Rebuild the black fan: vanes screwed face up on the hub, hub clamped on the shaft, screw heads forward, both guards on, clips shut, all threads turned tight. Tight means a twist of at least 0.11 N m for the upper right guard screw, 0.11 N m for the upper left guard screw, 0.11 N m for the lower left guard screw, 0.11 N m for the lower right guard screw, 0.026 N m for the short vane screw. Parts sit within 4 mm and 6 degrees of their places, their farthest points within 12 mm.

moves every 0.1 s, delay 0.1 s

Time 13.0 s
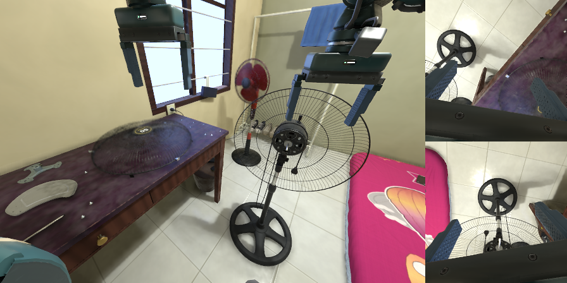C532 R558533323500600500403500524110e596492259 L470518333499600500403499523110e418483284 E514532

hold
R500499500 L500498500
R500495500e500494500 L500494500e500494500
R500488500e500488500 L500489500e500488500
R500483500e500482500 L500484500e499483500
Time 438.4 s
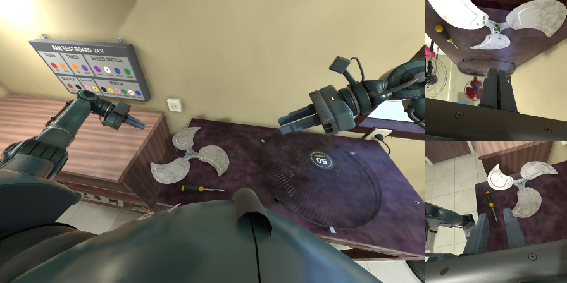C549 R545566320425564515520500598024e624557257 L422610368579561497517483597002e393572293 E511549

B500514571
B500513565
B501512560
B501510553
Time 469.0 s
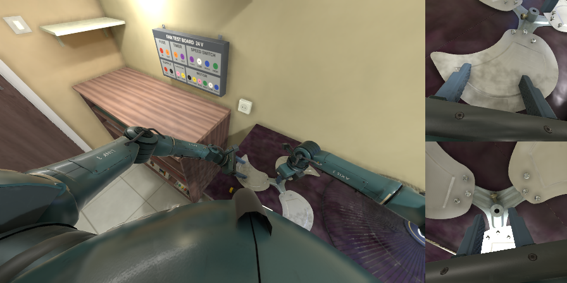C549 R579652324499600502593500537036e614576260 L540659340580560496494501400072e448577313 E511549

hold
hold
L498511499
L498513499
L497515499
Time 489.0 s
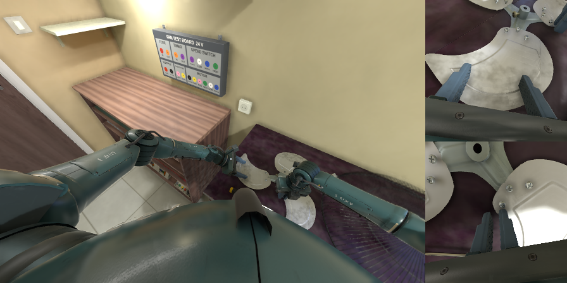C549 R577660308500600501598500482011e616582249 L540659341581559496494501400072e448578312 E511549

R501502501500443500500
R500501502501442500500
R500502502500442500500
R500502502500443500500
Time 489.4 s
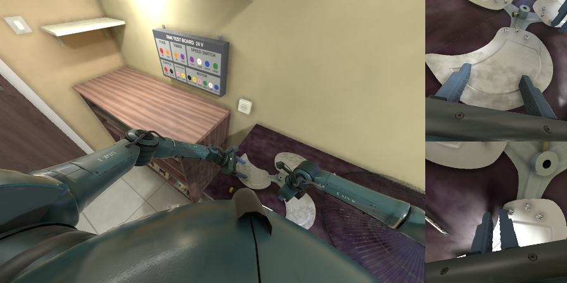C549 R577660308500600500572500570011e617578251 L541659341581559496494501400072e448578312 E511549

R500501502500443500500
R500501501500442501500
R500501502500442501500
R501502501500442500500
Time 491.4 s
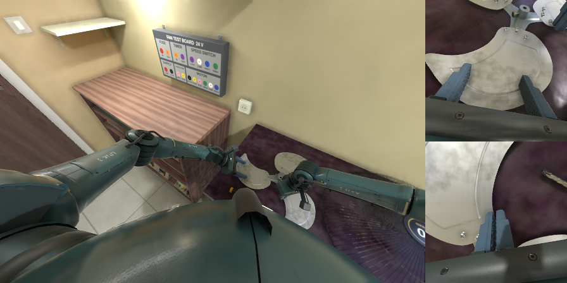C549 R578660309500600500402500481004e619568259 L540659341581559496494501400072e448579312 E511549

R501503500499559501500
R501503500499559501500 L496519499
R501503500499560500500
R500503500499559500500
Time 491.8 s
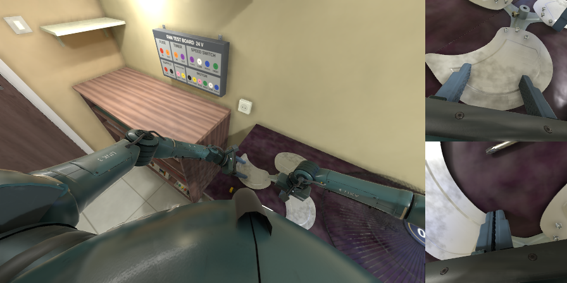C549 R577660309500600501425499566002e619572257 L541659341581559496494502400072e449579312 E511549

R501503500499559500500
R501503500499559500500
R501503500498560500500e498507496
R502503501498560500500
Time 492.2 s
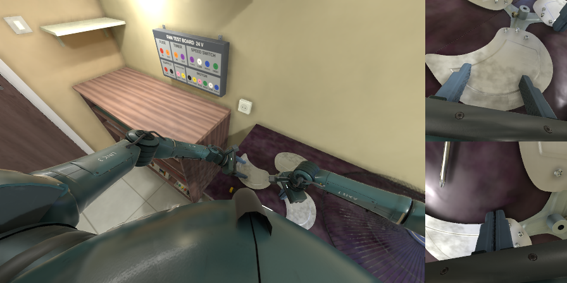C549 R577660308500600501501499600003e618575254 L541659341581558496494501400072e449579312 E511549

R502503501499560500500
R502503501499559500500
R501503500499559500500
R501503501499559500500
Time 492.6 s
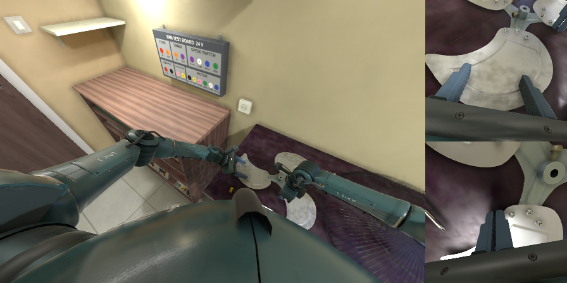C549 R577660309500600501570500572002e617578252 L541659341581558496494501400072e449579312 E511549

R501503501499559500500
R501503501499560500500
R501503500498560500500
R501503500498559500500
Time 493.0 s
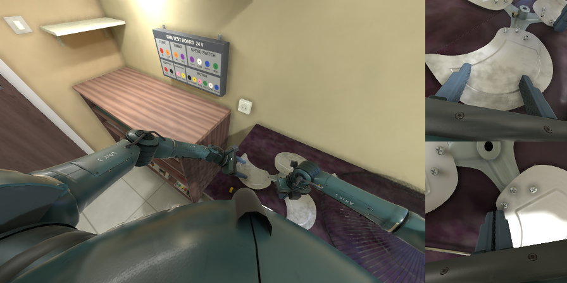C549 R577660309500600501600500494002e615583248 L541659341581558496494501400072e449579312 E511549

R501503501499555500509
R501503501499535500500
R501503501500514501500
hold
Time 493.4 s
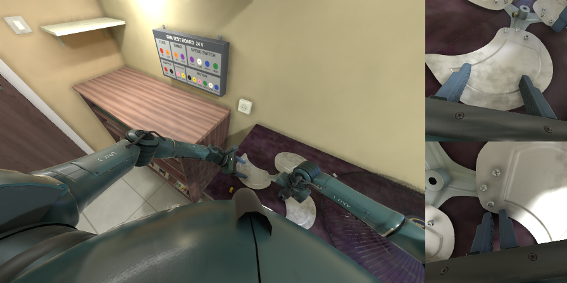C549 R577660308500600500563500422011e613587246 L541659341581558496494502400072e449579312 E511549

R501503501499500500500
hold
hold
R500503502500499500495
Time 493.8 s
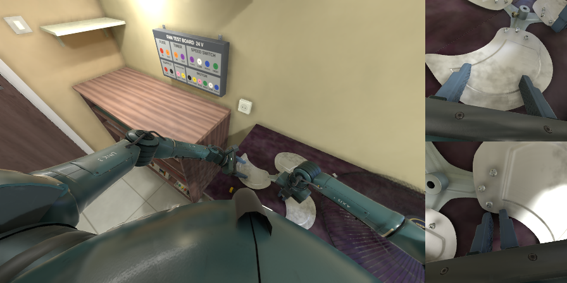C549 R577660308500600500561500420011e613587246 L541659341581558496494501400072e449579312 E511549

hold
hold
R501503501
R501503501499503500500
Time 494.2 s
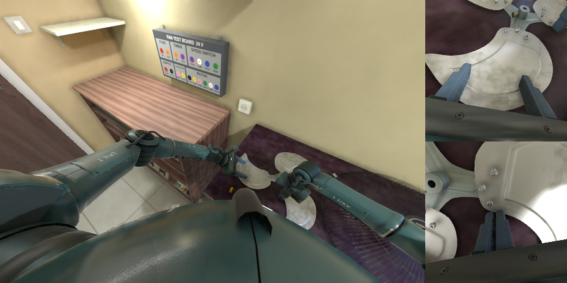C549 R577660308500600501561501421003e613587246 L541659341581558496494501400072e449579312 E511549

R501503501499521500500
R501503501499540500500e496505497
R502503501499550500500
R502503501499552500500
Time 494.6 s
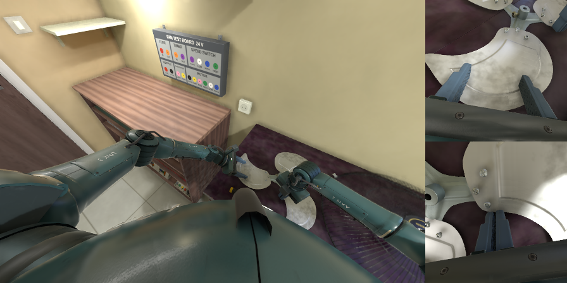C549 R577660308500600501535501406003e612588245 L541659341581558496494501400072e449579312 E511549

R501503501499553500500
R502503501499549500500
R502503501499532500500
hold
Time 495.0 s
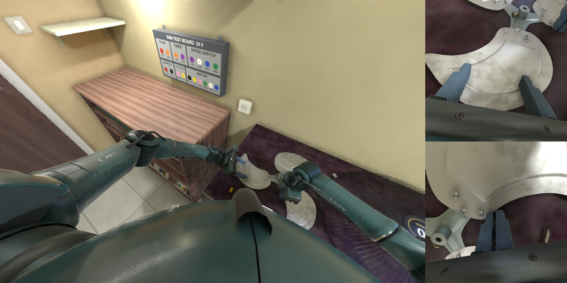C549 R577661308500600501463501407003e609592242 L541659341581558496494501400072e449579312 E511549

R501503501499502500500
hold
R501502501500500500500
hold
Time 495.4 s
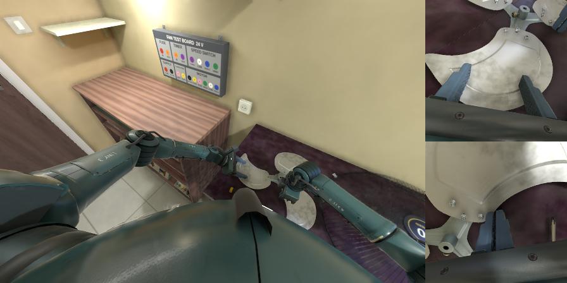C549 R577661309500600501452501412003e608593242 L541659341581558496494501400072e449579312 E511549

hold
hold
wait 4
R500501501500500500509
hold
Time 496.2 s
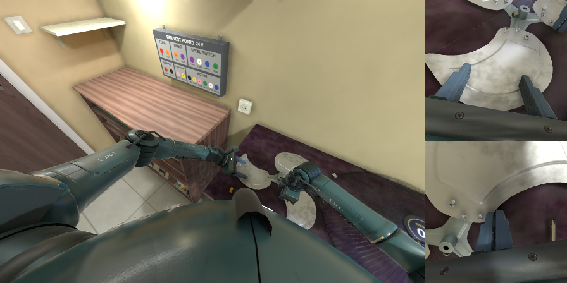C549 R577661308500600501452501412003e609593241 L541659341581558496494501400072e449579312 E511549

R501502502
hold
hold
R501502502499500500500
R501502502499496501500
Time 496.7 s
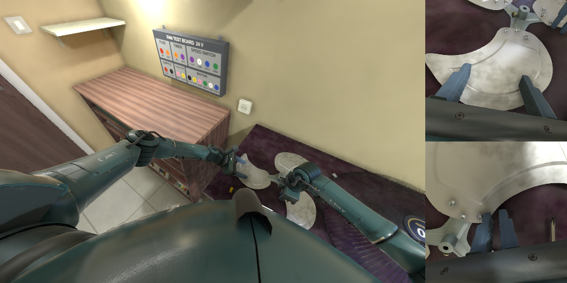C549 R577661308500600501452501412011e609593241 L541659341581558496494501400072e449579312 E511549

R501502502499476500500
R501502501500456500500
R500502502500445500500
R499502502500443500500
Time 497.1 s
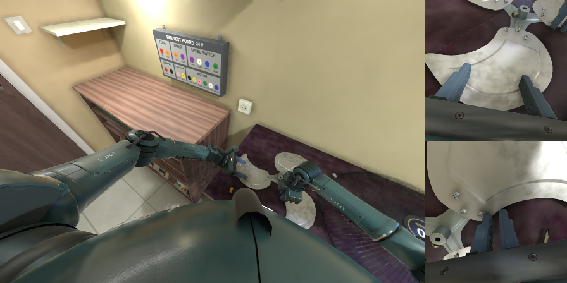C549 R578661308500600500483500401011e610591243 L541659341581558496494501400072e449579312 E511549

R500502502500442500500
R500502501500443501500
R500502501500443500500
R500502501500443500500
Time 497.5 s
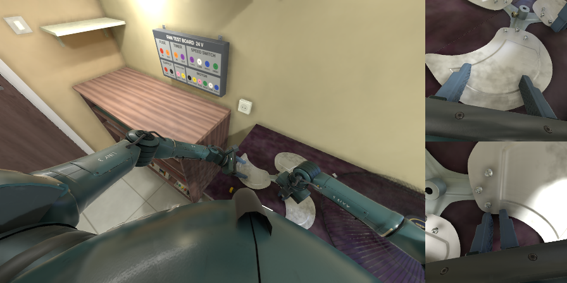C549 R577661308500600500562500421011e613586246 L541659341581558496494501400072e449579312 E511549

R499502501500442500500
R500502502500442501500
R501502502500443501500
R501502502500443500500
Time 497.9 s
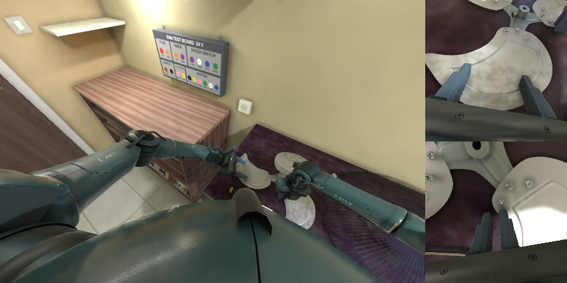C549 R577661308500600500600500493012e616582249 L541659341581558496494501400072e449579312 E511549

R500502502501443500500
R500502502500442501500
R500502502500443501500
R500502502500443500500
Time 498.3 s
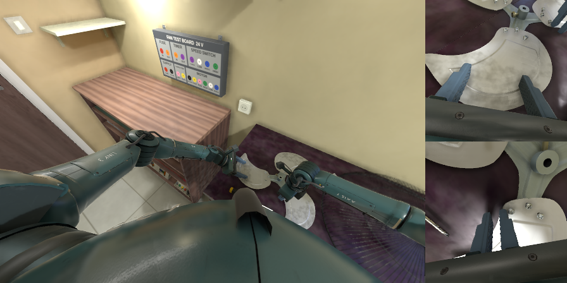C549 R577660308500600500572500569012e617578252 L541659341581558496494501400072e449579312 E511549

R500502501500443500500
R500502502500443500500
R500502502500442501500
R500502502500442501500
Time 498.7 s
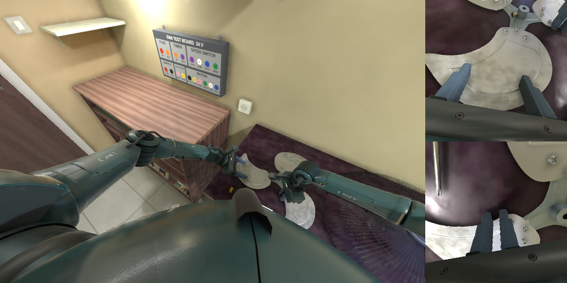C549 R577660308501600500497500600011e618575254 L541659341581558496494501400072e449579312 E511549

R501502501500443500500
R500502501500443500500
R500502501500442500500e501490508
R500502501500442500500
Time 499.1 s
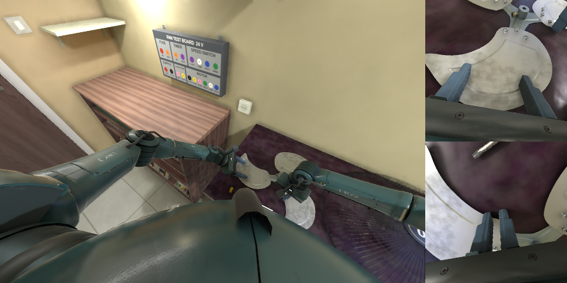C549 R577660308500600500424500565011e619572256 L541659341581558496494501400072e449579312 E511549

R500502502500443500500
R501502502500447500500
R501502503500466501500
hold
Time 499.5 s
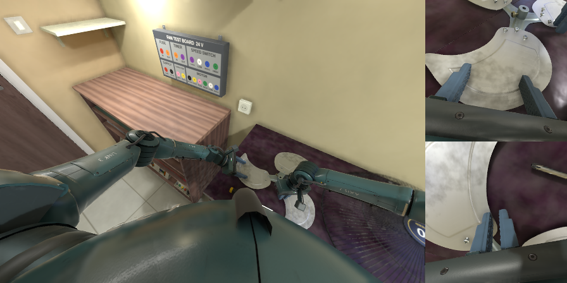C549 R577661308500600500401500489011e619568259 L541659341581558496494501400072e449579312 E511549

R501502502500498500500
hold
hold
R501503502
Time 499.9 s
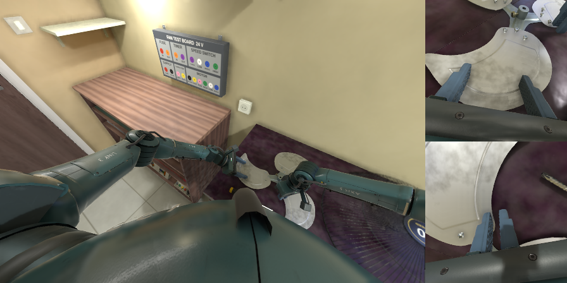C549 R577661308500600500402500478011e619568260 L541659341581558496494501400072e449579312 E511549

R500504502499504500495
R500504502499524500500
R499504501499545501500
R499504499499556501500
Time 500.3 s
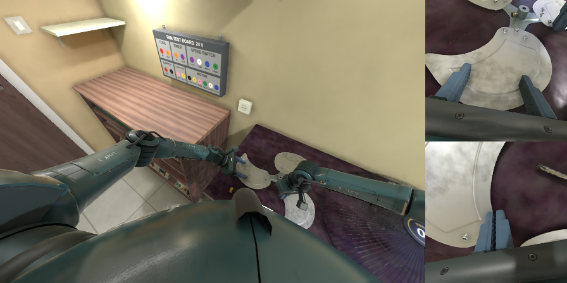C549 R577661309500600501400500500003e619568259 L541659341581558496494501400072e449579312 E511549

R500504499499559500500
R501504499498560500500
R501504499498560501500
R501504499499559501500
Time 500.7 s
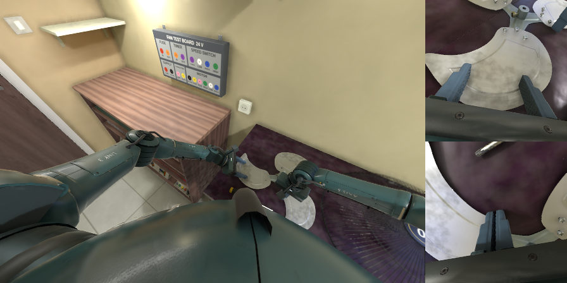C549 R577661309500600501434500575003e618572257 L541659341581558496494501400072e449579312 E511549

R502504499499560500500
R502504499498560500500
R502504500498559500500
R503504500498559500500e498507496
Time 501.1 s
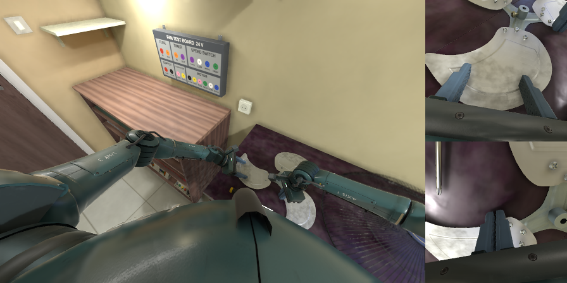C549 R577661309500600501514499599003e618576254 L541659341581558496494501400072e449579312 E511549

R503504499498559500500
R502504499498560500500
R501504499498560500500
R501504499498560500500
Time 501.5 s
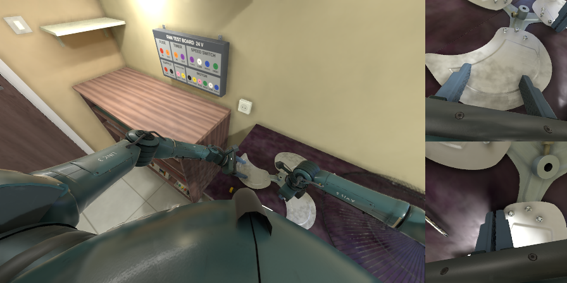C549 R577660309500600501584500555003e617578252 L541659341581558496494501400072e449579312 E511549

R502504499498559500500
R502504499498559500500
R502504499498560500500
R502504499498560500500
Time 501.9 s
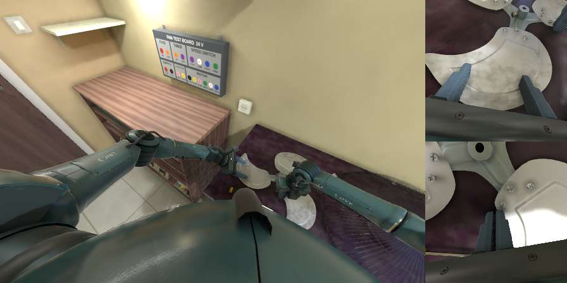C549 R577660309500600501596501473003e615583249 L541659341581558496494501400072e449579312 E511549

R501504499498555500509
R501504499498535500500
R500504499499514500500
hold
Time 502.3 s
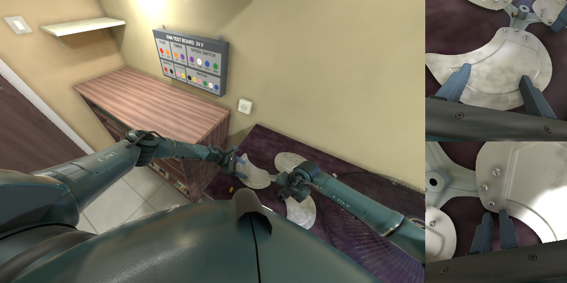C549 R577660309500600501562501421011e613587246 L541659341581558496494501400072e449579312 E511549

hold
hold
R501504499498500500495
hold
hold
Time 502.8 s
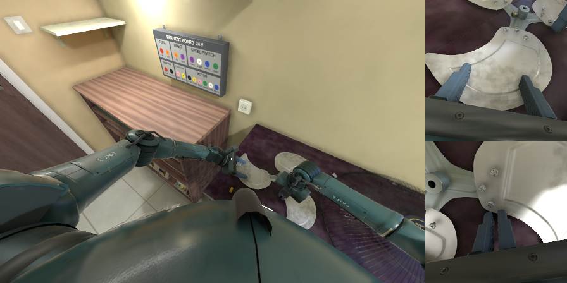C549 R577660309500600501561501421003e613587246 L541659341581558496494501400072e449579312 E511549

hold
R502504499499511500500
R502504499499531500500
R502504500499547500500
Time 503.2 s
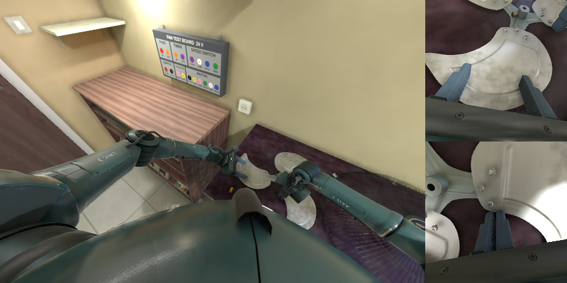C549 R577660309500600501556501417003e613587246 L541659341581558496494501400072e449579312 E511549

R502504500498552500500
R502504500498553501500
R503504500498553500500e493509494
R502504500498542500500
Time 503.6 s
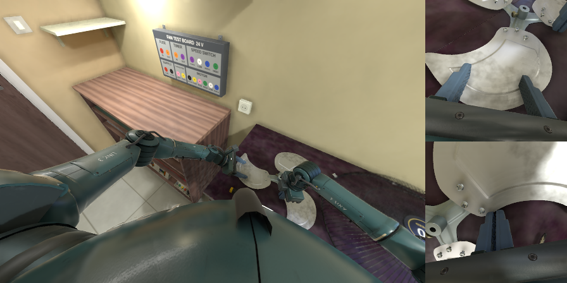C549 R577660309499600501489501401003e610591243 L541659341581558496494501400072e449579312 E511549

R502504500498522500500
R502504499499507500500
hold
hold
